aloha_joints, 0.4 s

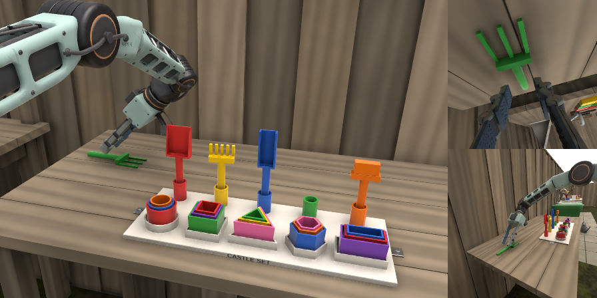R joints 6 71 3 45 45 73 71, 718 136 812, 3 71 -71, -100 5 1, 40. Torso joints 277. Base. Camera -133 -392 1202, 89 24 -39, 26 -97 1
[0.111, 1.248, 0.054, 0.780, 0.778, 1.267, 1.232, 0.29, 0.277, 0.000, 0.000, 0.000]

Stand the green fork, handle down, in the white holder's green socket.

[0.108, 1.281, 0.056, 0.778, 0.780, 1.234, 1.216, 0.29, 0.277, 0.000, 0.000, 0.000]
